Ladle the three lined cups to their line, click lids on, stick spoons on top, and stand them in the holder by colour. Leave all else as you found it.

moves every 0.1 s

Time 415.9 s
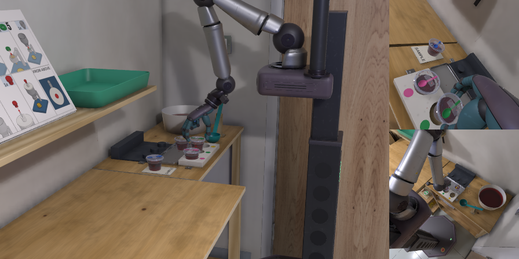C515 R505641738500600500402500482061t515509625i524584626m506584625r489542557l478541552e512504746

R503511500
R502513500e492516497
R501512500
R501510500
R501506500
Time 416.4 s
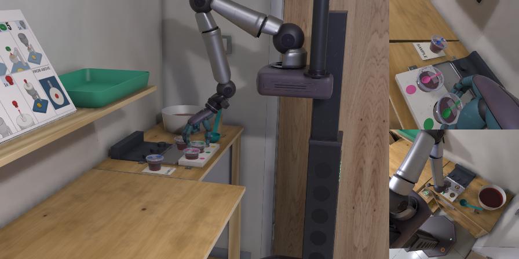C515 R506645738500600501402500482061t515509625i524584626m506584625r489542557l478541552e510509745

hold
hold
hold
hold
Rt500504500i500498500m500498500
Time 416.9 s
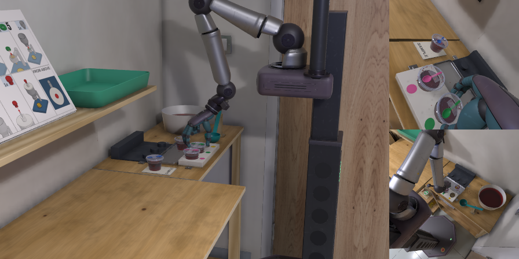C515 R506646738500600501402500482061t515509625i524584626m506584625r489542557l478541552e509510745

Rt500501500i500499500m500499500
Rt500498500i500502500m500502500
Rt500496500i500504500m500504500
Rt500494500i500507500m500507500r500499502l500500501
Ri500505500r500499504l501498503
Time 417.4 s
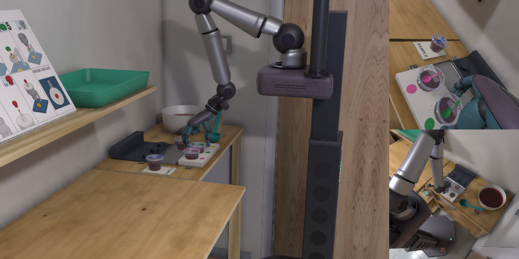C515 R506646738500600501402500482069t515505625i524588626m506588626r490542558l478541552e509510745

Rt500497500
Rm500501500l501498503
R501498501r500500502l501499503
R501495501r500500502l500500502
R500490502r500500502l500500502
